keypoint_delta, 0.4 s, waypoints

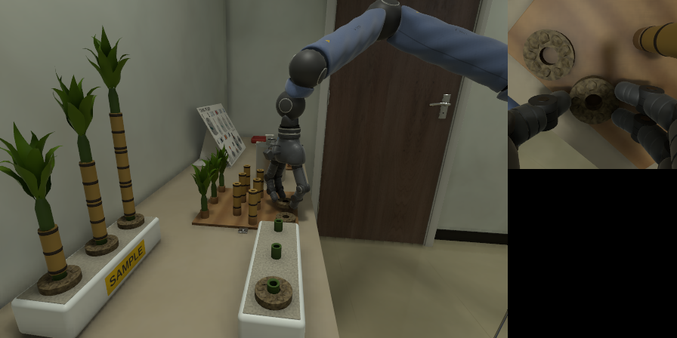R 97 301 696, 0 100 0, -57 0 82, 44, tips 0 -34 176, 15 32 178, -15 32 178. Base. Camera 344, 0 29 96, 100 -1 0

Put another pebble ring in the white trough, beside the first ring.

R498435371481501506516501492t500511497i500491498m500492498 B500500500
